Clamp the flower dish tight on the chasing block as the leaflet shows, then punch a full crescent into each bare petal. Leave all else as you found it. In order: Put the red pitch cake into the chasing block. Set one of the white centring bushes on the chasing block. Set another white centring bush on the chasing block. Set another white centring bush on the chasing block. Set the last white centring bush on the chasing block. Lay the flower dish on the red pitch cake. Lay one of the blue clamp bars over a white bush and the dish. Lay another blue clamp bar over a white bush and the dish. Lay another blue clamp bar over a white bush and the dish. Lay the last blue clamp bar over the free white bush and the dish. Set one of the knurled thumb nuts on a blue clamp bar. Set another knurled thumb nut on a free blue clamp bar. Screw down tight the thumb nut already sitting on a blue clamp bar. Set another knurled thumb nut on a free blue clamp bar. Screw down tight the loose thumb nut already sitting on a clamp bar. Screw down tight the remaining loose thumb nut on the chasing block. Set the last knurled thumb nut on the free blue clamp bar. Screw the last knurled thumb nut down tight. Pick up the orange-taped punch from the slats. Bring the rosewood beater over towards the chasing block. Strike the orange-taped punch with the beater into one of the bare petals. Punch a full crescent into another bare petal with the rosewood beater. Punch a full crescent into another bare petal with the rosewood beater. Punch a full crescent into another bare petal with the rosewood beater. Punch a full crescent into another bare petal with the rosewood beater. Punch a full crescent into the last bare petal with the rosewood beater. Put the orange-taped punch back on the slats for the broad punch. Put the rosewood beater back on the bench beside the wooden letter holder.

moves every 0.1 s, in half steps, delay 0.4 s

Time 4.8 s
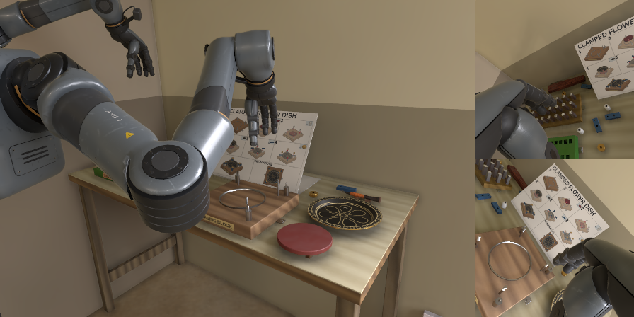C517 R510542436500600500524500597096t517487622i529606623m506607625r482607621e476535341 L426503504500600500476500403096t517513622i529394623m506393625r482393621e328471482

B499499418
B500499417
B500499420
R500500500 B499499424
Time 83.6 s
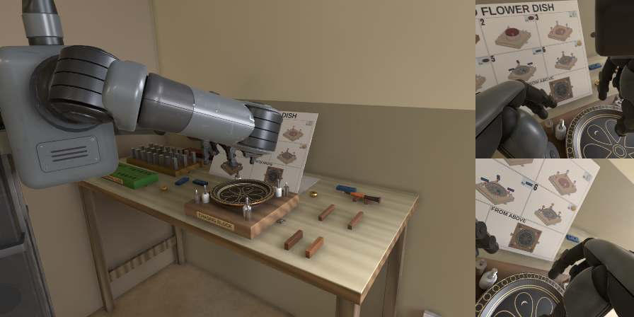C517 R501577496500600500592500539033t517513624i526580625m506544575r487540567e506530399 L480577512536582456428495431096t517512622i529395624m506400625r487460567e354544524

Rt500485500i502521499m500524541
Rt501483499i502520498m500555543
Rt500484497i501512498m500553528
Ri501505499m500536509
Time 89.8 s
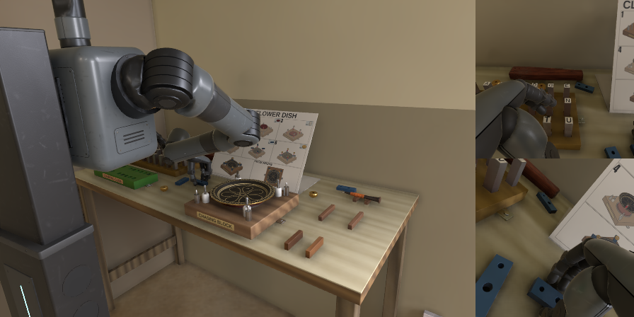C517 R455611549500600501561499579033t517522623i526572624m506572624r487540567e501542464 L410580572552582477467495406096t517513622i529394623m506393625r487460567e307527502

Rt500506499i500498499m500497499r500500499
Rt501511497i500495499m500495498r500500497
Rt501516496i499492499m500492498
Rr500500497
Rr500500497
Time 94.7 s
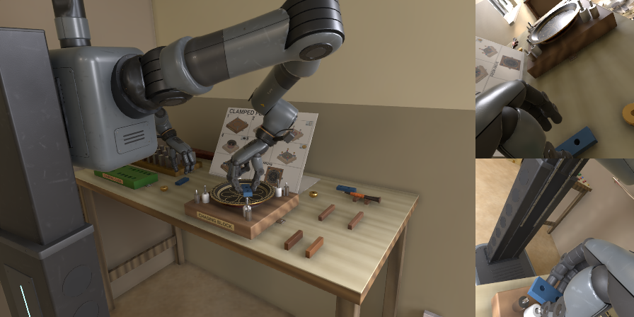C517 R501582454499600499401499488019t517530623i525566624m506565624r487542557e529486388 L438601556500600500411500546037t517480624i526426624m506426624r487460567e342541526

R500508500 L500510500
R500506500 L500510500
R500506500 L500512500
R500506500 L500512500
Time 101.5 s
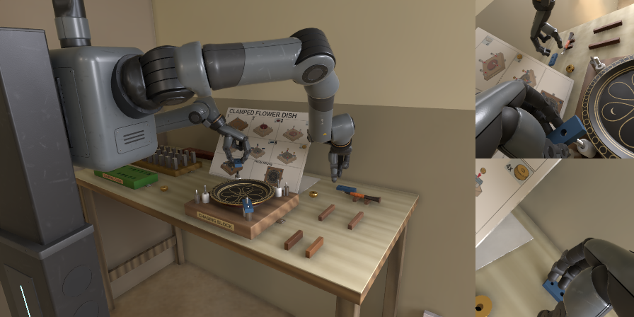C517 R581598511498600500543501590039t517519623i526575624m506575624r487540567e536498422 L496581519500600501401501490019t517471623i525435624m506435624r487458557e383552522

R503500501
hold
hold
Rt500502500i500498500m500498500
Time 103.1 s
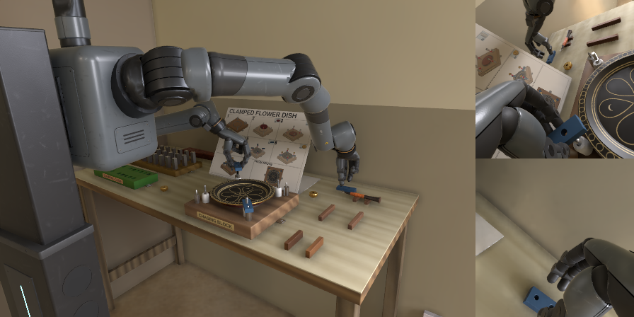C517 R591606519500600500557500582034t517522624i526572625m506572625r487540566e533510438 L496585519500600500401500490019t518471624i525435624m506435624r486457556e382553521

R499510498 L497506499
R499510498 L500506500500498500500
R500510500 L500506500
R500512500 L500506500
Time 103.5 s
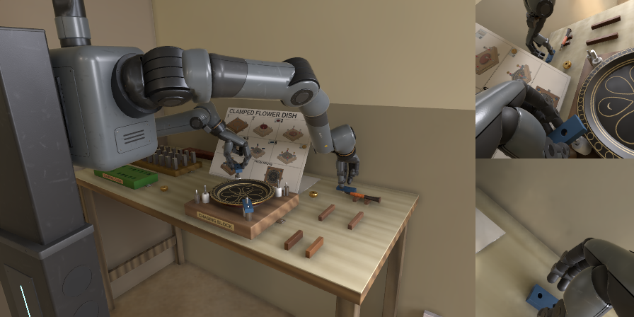C517 R591608519500600500558500582034t517522624i526572625m506572625r487540567e532512438 L496587519500600500401500490019t518471624i525435624m506435624r486457556e382553521

R498510501 L500506500
L499508498
L499510498
L500510500
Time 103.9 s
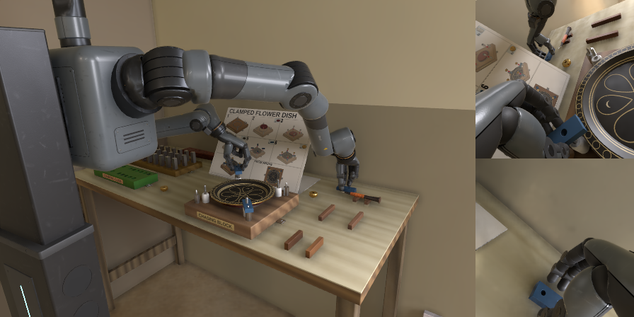C517 R591611519500600500558500582034t517522624i526572625m506572625r487540567e532514439 L495588519500600500401500489019t518471623i525435624m506435624r486457556e382554520

L500510500
L498510501
L497512499
L500512500
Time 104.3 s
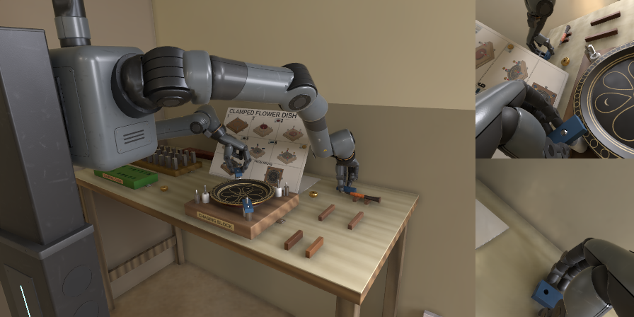C517 R591612519500600500558500582035t517521624i526572625m506572625r487540567e531515440 L496590519500600500401500489019t518471623i525435624m506435624r486457556e382554520

L500508500
Lt500486496i500507499
hold
Rt500505500i499495500m500495500 L500502500t500492498i500504499m500504499
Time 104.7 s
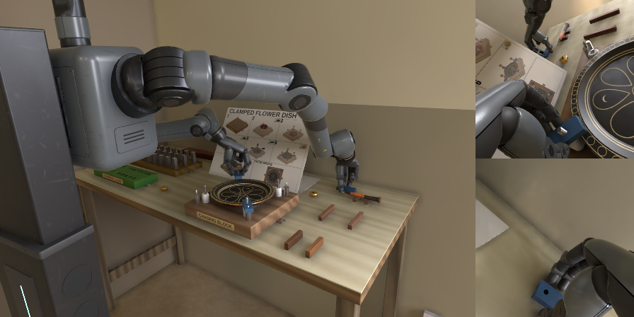C517 R591612519500600500558500582035t517521624i526572625m506572625r487540567e531515440 L495593519500600500401500489019t517471623i525435624m506435624r486457556e382555519

Rt500506500i499494500m500490500 Lt501499500i500501500m500501500
Ri499494500m500495500 Lt501501500i500499500m500499500
Rt500505500i499494500m500494500 Lt501501500i500498500m500499500
Rt499500500i500497500m500499500 Lt500502500i500498500m500498500
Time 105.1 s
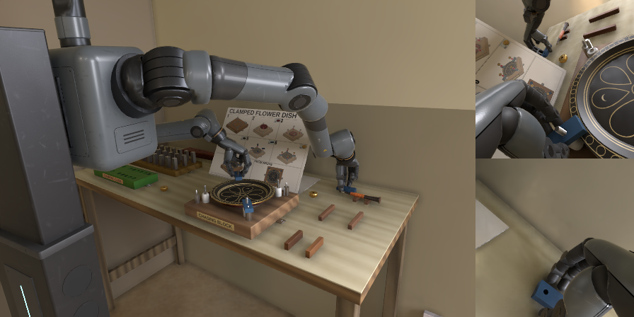C517 R591612519500600500558500582034t517521624i526572625m506572625r487540567e531515440 L495594519500600500401500489019t516470623i525435625m506435624r486457556e382555519

Rt500505499i500497499m500496499r500500499 Lt500502500i500497500m500497500
Rt501511497i500496498m500494497r500500497 Lt500507500i501494500m500494500r500501503
Rt502516495i500494497m500493496 Li500495500r500502506
Rm500493497r500500497 Lr500502507
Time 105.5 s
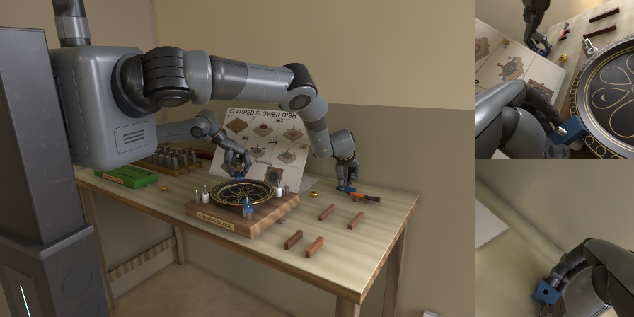C517 R591612519500600500558500582022t517527624i525565625m506565625r487540567e531515440 L495594519500600500401500489023t517473624i525433625m506433624r486457556e382555519

Rt501515496i499492498m500492497r500500497 Lr500502506
Rr500500497 Lr500501505
Rr500500497
Rr500500497
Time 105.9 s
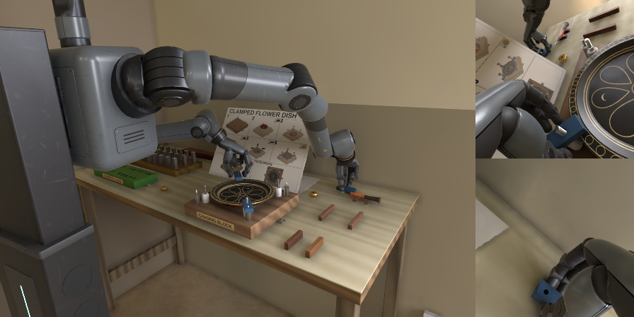C517 R591612519500600500558500582019t517528623i525564624m506564624r487540564e531515440 L496594519500600500401500489034t517479624i526428625m506428624r487459560e382556519

Lr500500501
Rr500501498
hold
hold
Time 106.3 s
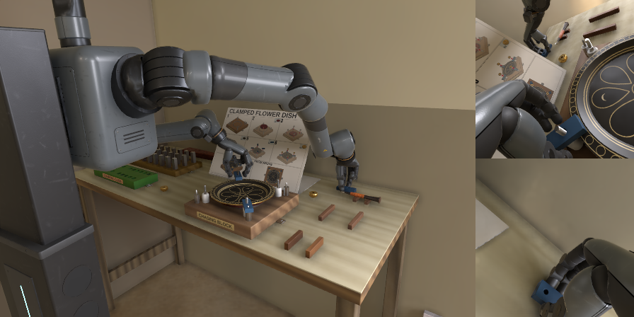C517 R591612519500600500558500582019t517528623i525564624m506563624r487541560e531515440 L496594519500600500401500489036t517480624i526427625m506427624r487460566e382556519

R499474498r500501499 L498478501
R494450494 L498458501
R476440474 L499442498
R454448453 L499436496
R441454440 L499440498
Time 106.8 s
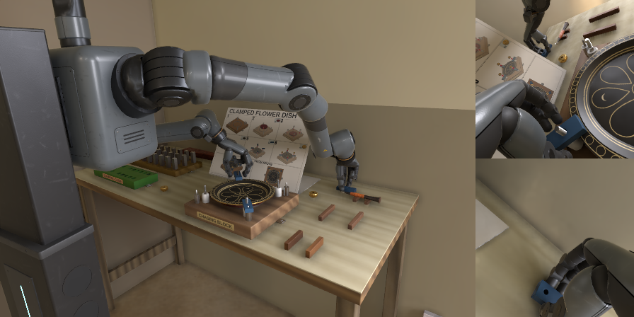C517 R591612519500600500558500582019t517528623i525564624m506563624r487542558e531515440 L495594519500600500401500489036t517480624i526427625m506427624r487460567e382555519

R436460440 L499456498
R435462442e501466413 L500476500
R435464442e494462422
R445472451
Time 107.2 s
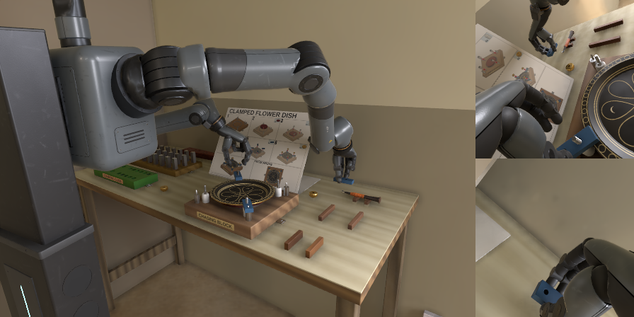C517 R585600513501600500558500582019t517528623i525564624m506563624r487542557e535504428 L495581519500600500401500489036t517480624i526427625m506427624r487460567e383552521

R460480463
R478488480
R493498492 L500500500
hold
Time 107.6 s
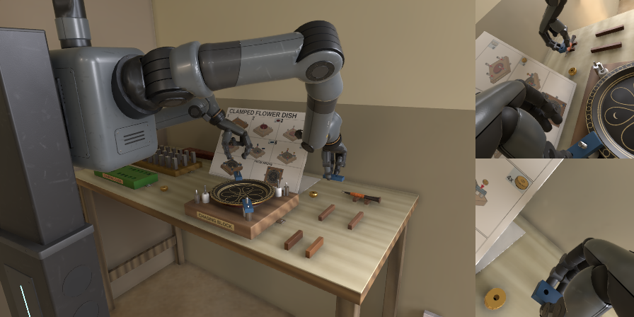C517 R572592500501600501558499582019t517528623i525564624m506563624r487542557e536496408 L495577519500600500401500489036t517480624i526427625m506427624r487460567e384551523

R498500501
hold
B500500494
B500500481
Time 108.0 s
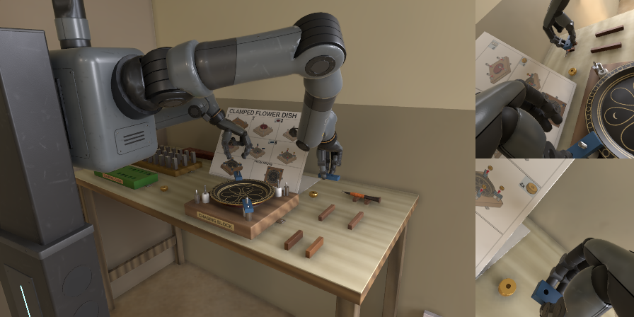C517 R568590496501600501558499582019t517528623i525564624m506563624r487542557e535494402 L495577519500600500401500489036t517480624i526427625m506427624r487460567e384551523

R501500497 B500500465
L503500497 B500500450
B500500440
R502498495 L502498495500502500500 B500500433
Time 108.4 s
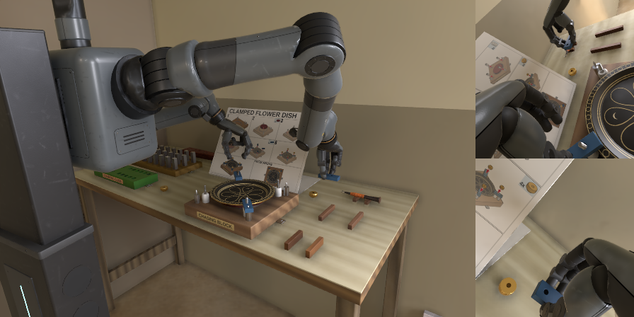C517 R568590495500600500558499581019t517528623i525564624m506563624r487542557e535494402 L496577519500600500401500490036t517480624i526427625m506427624r487460567e384551523

B499500429
B499500426
B500500427
B500500430
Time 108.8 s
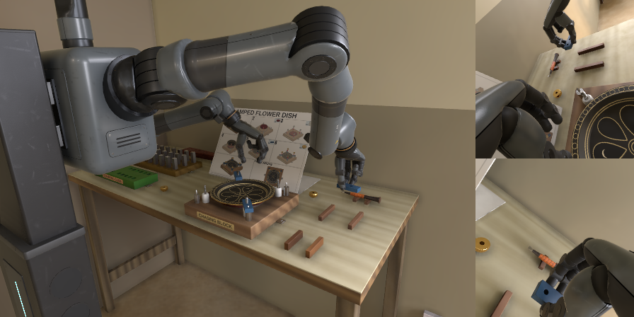C517 R578590469500600500570500571019t517528623i525564624m506563624r487542557e531494384 L510577503500600500400500505036t517480624i526427625m506427624r487460567e398551525

B500500437
B500500446
B500500459
R497498503 B499500473
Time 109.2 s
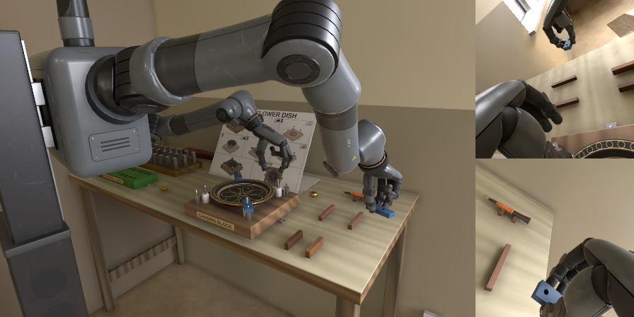C517 R584590430500600500584499554019t517528623i525564624m506563624r487542557e520494358 L525577478500600500404500527036t517480624i526427625m506427624r487460567e421551524

R498498505 L498500505 B500500487
R500498506
L499500504500498500500
hold
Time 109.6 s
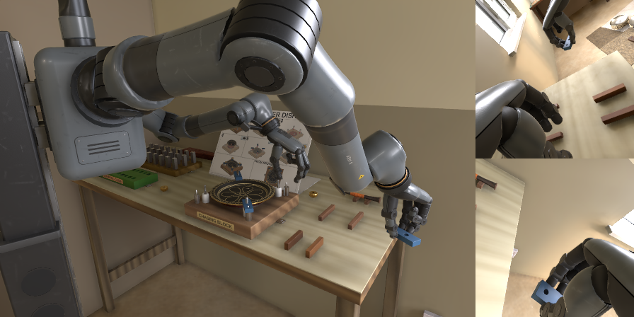C517 R583590403500600501591499541019t517528623i525564624m506563624r487542557e508494340 L533577459500600500409500542036t517480624i526427625m506427624r487460567e437551520

hold
hold
hold
hold
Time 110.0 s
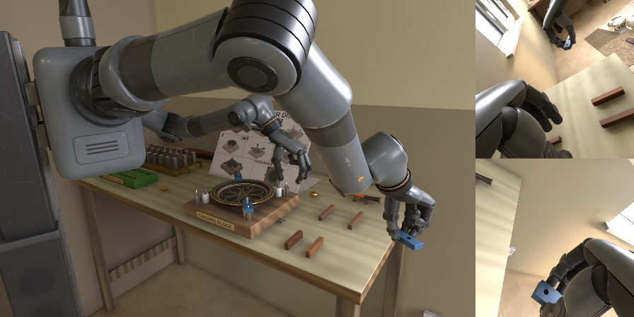C517 R583590402500600500592500540019t517528623i525564624m506563624r487542557e506494338 L533577459500600500409500542036t517480624i526427625m506427624r487460567e440551519

R483496525500492500500 L485500529500496500500
R465492550500484500500 L470502559500494500500
R449486573500476500500t502515496r500501499 L456502585500492500500
R444484583500472500500 L449502596500490500500
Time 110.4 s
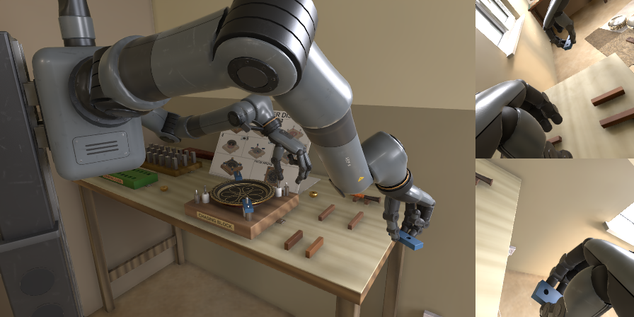C517 R583590402500600500592499540019t517528623i525564624m506563624r487542557e506494338 L533577458500600500409500542036t517480624i526427625m506427624r487460567e439551519

R442486588500470500500 L448502599500490500500
R442488588500470500500e516494522 L450504598500490500500
R441488586500472500500e521496529 L450504598501488502500
R438488583500472500500e518496528 L450502600501488502500
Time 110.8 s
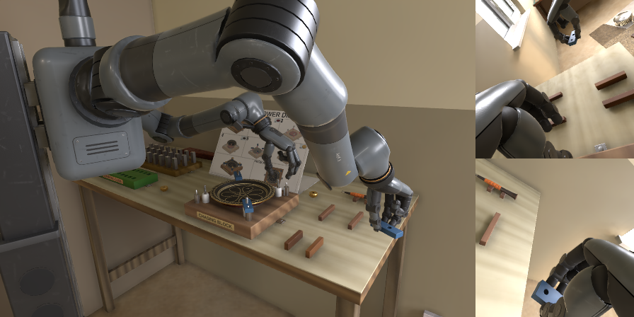C517 R575588413500600500585499552019t517528623i525564624m506563624r486543557e507494338 L526577472500600500407500537036t517480624i526427625m506427624r487460567e431552526

R432488579500472500500 L450502598500490500500
R429488576500472500500 L448504599500490500500
R426488573500472500500 L450502598500490500500
R420494568501472502500 L450502598501490502500
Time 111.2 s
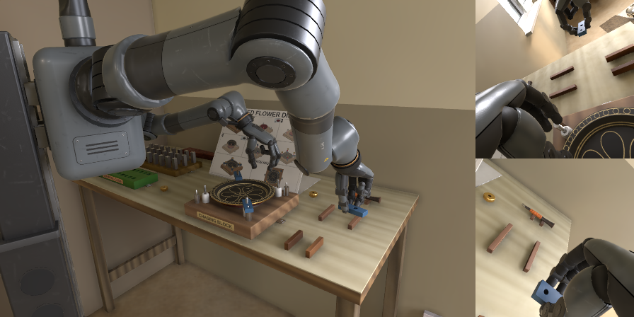C517 R562585432501600500572499569019t517528623i525564624m506563624r486543556e510493343 L515578493500600500404500529036t517480624i526427625m506427624r487460567e413551535

R416494563501472502500 L450502598501488502500
R414494558500474500500e516500528 L450502598500488500500
R410494553500476500500e516502535 L448504599500490500500
R407496549500476500500e516506535 L449504596501490502500
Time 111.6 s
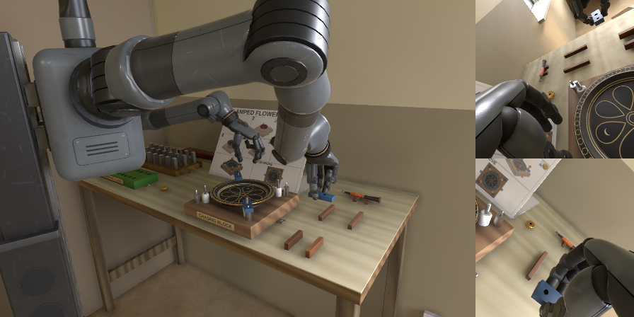C517 R546583448501600500556500583019t517528623i525564624m506563624r486543556e514493349 L504579515501600500403501522036t517480624i526427625m506427624r487460567e396547541

R405496548502474499500e516508533 L458502580501490502500
R403498544501476502500 L471500561
R405498537501478502500 L484502533500496500500
R403498536500478500500
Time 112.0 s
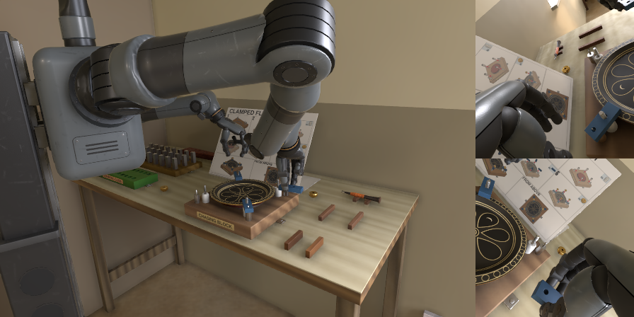C517 R527582460501600500539500592019t517528623i525564624m506563624r486543556e517494355 L493579536500600500401500514036t517480624i526427625m506427624r487460567e381540543

R402500534500478500500
R402500534500478500500 L500498500
R402500534500478500500e512516564
R402498534501478502500e509510569 L500500500
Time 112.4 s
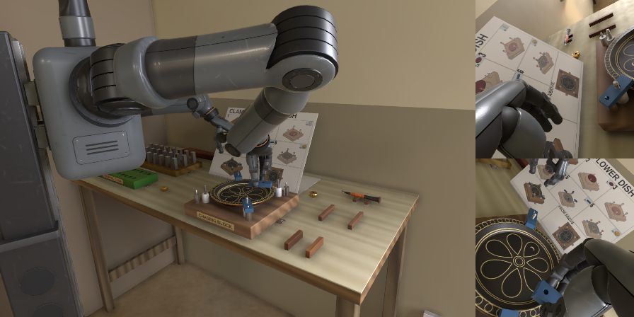C517 R506582469500600500522500598019t517528623i525564624m506563624r486543556e521496363 L487580547500600499400500510036t517480624i526427625m506427624r487460567e374535543

R400498535501478502500
R405498531500478500500
R418500527500482500500
R441498520502486499500
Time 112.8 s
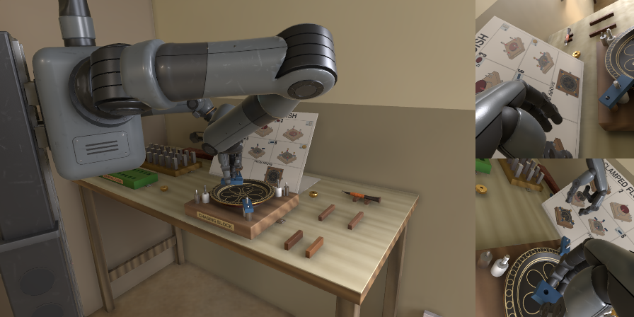C517 R485582476501600500505500600019t517528623i525564624m506563624r486543556e524500375 L487579547500600500400500510036t517480624i526427625m506427624r487460567e374535543

R470498511
hold
R499500498
hold
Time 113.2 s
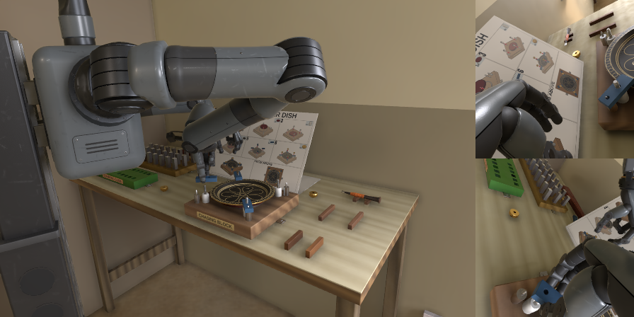C517 R466582482500600500491500600019t517528623i525564624m506563624r486543556e524504391 L487580547500600500400500510036t517480624i526427625m506427624r487460567e374535543

R500500500
R501504502498498501500
R501508502
R500510500500498500500
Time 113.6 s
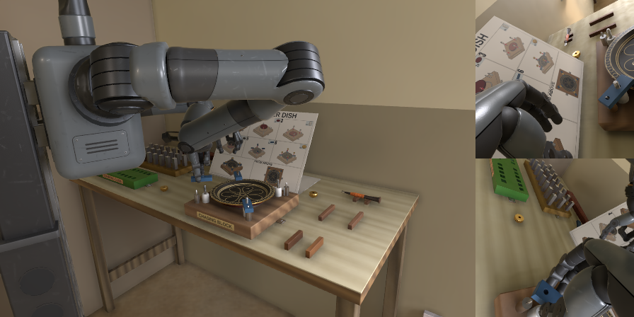C517 R464582483501600501489499599019t517528623i525564624m506563624r486543556e524505394 L487579547500600500400500510036t517480624i526427625m506427624r487460567e374535543

R500510500500498500500
R500510500500498500500
R500510500500498500500e499502504
R500512500e499502504
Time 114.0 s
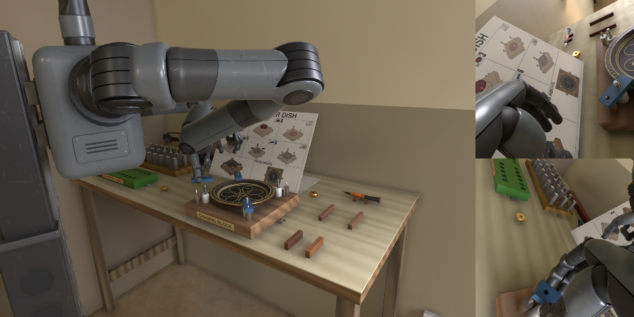C517 R464583483500600500488500599019t517528623i525564624m506563624r486543556e524505394 L487580547500600499400500510036t517480624i526427625m506427624r487460567e374535543

R500510500
R500510500
R499510498
R499510498
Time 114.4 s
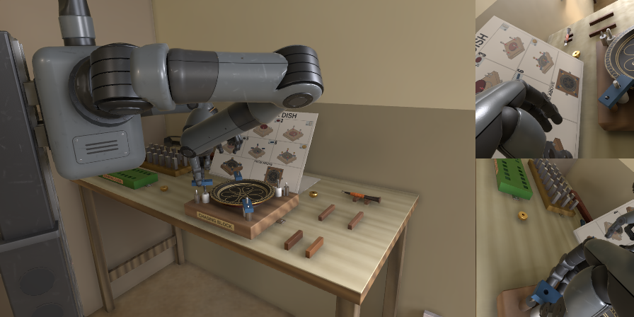C517 R464586483500600500486500599019t517528623i525564624m506563624r486543556e524507395 L487580547500600500400500510036t517480624i526427625m506427624r487460567e374535543

R500510500
R500512500
R500512500
R500510500
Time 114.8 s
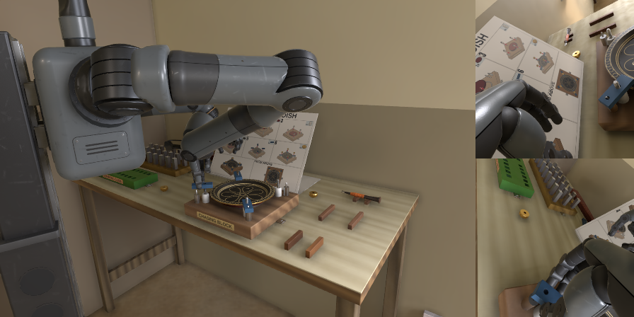C517 R464588483500600500486500599019t517528623i525564624m506563624r486543556e524508395 L487579547500600500400500510036t517480624i526427625m506427624r487460567e374535543

R500510500
R499510498
R499510498
R500510500t501512497i500495499m500494498
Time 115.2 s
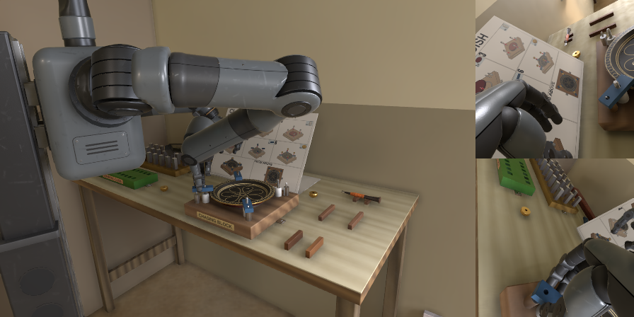C517 R464591483500600500486500599019t517528623i525564624m506563624r486543556e523511395 L487580547500600500400500510036t517480624i526427625m506427624r487460567e374535543

R500506500t500504499i500498499m500498499
R500502500t500499500i500501500m500501500
Rt500499500i500501500m500501500
Rt500498500i500502500m500502500
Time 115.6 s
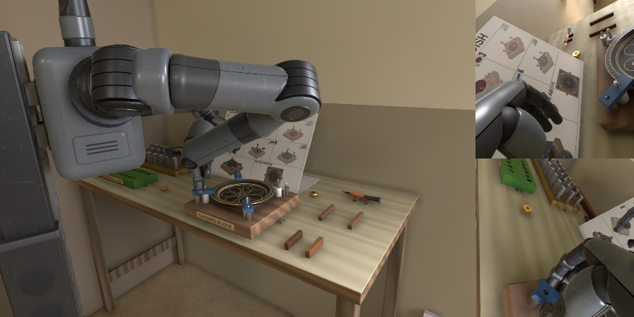C517 R464593483500600500486500599019t517528623i525564624m506563624r486543556e523513395 L487580547500600500400500510036t517480624i526427625m506427624r487460567e374535543

Rt500498500i500502500m500502500
Rt500494500i501506500m500507500r500499502
Ri501506500m500507500r500499505
Rr500499505
Ri500503500r500499505
Rm500501500r500499505
